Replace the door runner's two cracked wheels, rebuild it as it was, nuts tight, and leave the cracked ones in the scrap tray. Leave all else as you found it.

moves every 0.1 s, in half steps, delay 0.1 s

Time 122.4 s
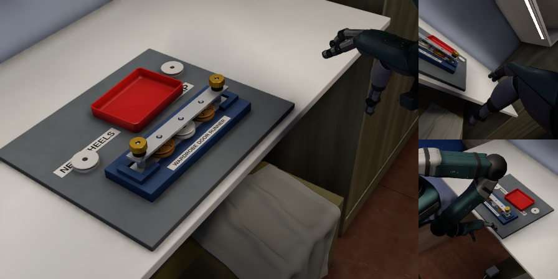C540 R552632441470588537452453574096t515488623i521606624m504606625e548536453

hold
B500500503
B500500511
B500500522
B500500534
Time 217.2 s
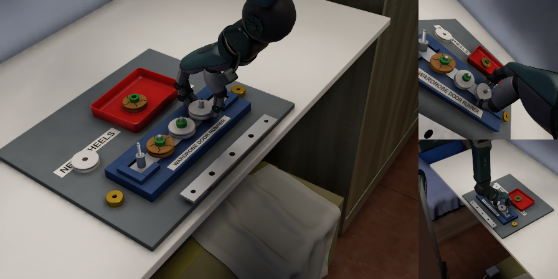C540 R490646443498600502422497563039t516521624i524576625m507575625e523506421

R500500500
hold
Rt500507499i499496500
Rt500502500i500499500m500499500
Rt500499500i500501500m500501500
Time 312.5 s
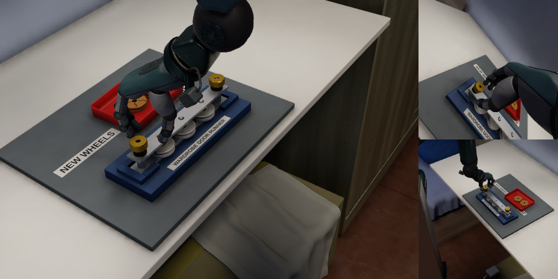C540 R468634415496600502408496539034t516522624i524572626m506571626e512496400

R485512490500498498500
R499514476500494498500
R496506469500494500500
R488504468500494500500
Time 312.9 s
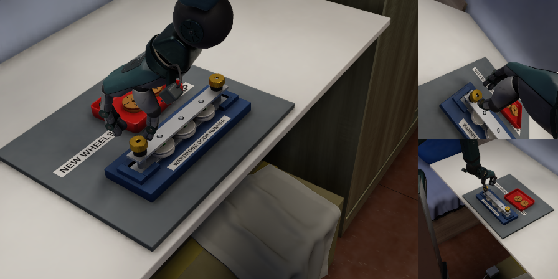C540 R464635414497600501407497537034t513523624i524571625m506571626e512497399

R482502469500494500500
R503494464500494502500t505502501
R531488464500494502500t505504501
R533496482500498502500t502502500
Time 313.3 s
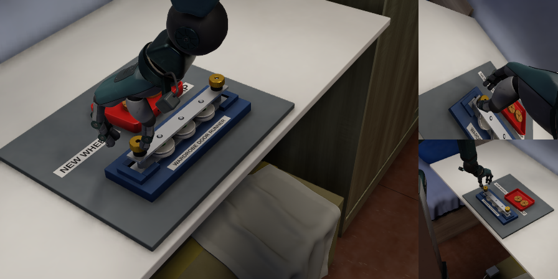C540 R463634408497600501406497533036t514521624i524571625m506571626e510496395

R516512504500502500500t500501500
R505516521500506500500t499500500
R508508527500506500500
R521504537500510500500t499500500
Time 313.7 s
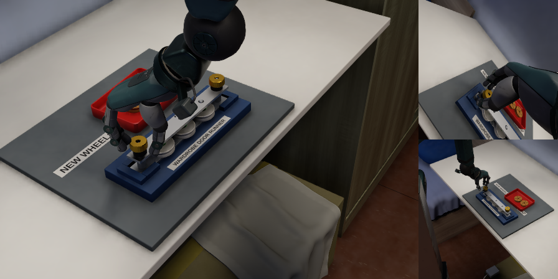C540 R467635407497600501406496533034t516523625i524571625m507572625e510496396

R524502544500512498500
R494492542i500499500
R461484533
R460494513500498500500
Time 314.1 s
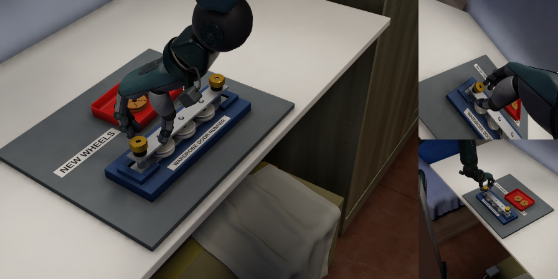C540 R468634415497600501408497539034t515523625i524572626m506571626e512496400

R483510490
R497514475500496500500
R496506469500494500500
R488504468500492500500
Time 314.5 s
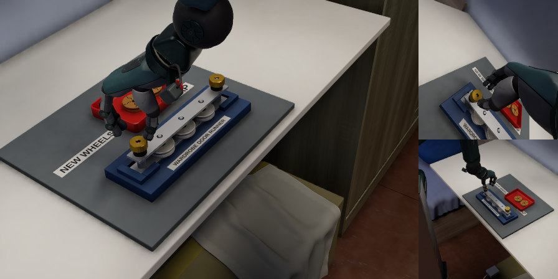C540 R464635414497600501407497538034t512523624i524571626m506571626e512497399

R482502469500492500500t505500500
R505494464500494502500t506502500
R531488464500496502500t506504500
R531498482t502503500
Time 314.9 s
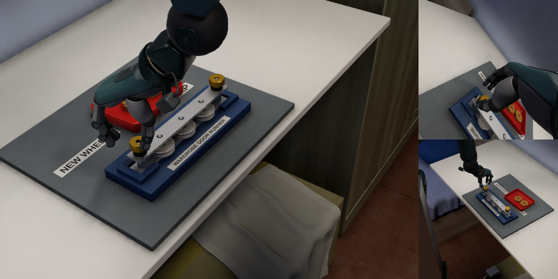C540 R464634407497600501406497533035t516521625i524571626m506571626e510495395

R516512504500502500500t499501500
R505514521500504500500
R508508527500506500500
R521504537500510500500
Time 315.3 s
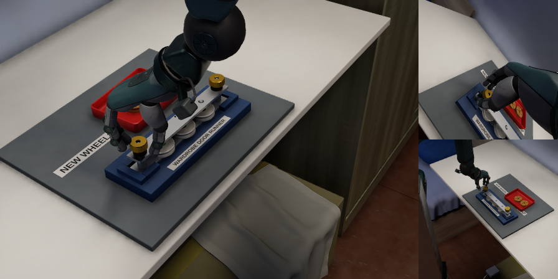C540 R467635408497600501406496534034t516523625i524571626m507571625e511496397

R526502544498512500500
R494492542
R459484533500502498500i499496499
R460494513
